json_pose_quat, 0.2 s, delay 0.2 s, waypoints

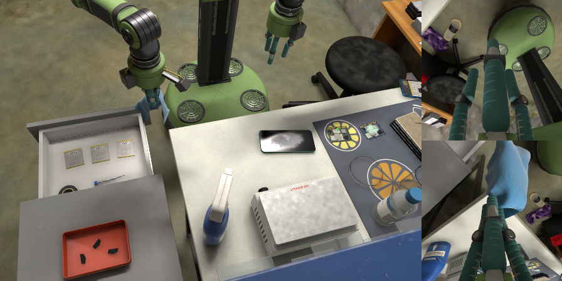R 474 -350 368, 1 0 -100, -99 13 -1, 4. L 400 10 393, 1 0 -100, -18 -98 0, 46. Camera 1010 -369 1051, -48 17 -86, 25 97 5
{"right": {"position": [0.474, -0.350, 0.368], "rotation": [0.004, -0.660, 0.751, -0.004], "gripper": 0.004}, "left": {"position": [0.400, 0.010, 0.393], "rotation": [0.001, -0.996, 0.088, -0.003], "gripper": 0.046}}

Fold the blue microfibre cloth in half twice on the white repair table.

{"right": {"position": [0.474, -0.350, 0.318], "rotation": [0.006, -0.773, 0.635, -0.007], "gripper": 0.000}, "left": {"position": [0.400, 0.009, 0.394], "rotation": [0.001, -0.996, 0.084, -0.004]}}
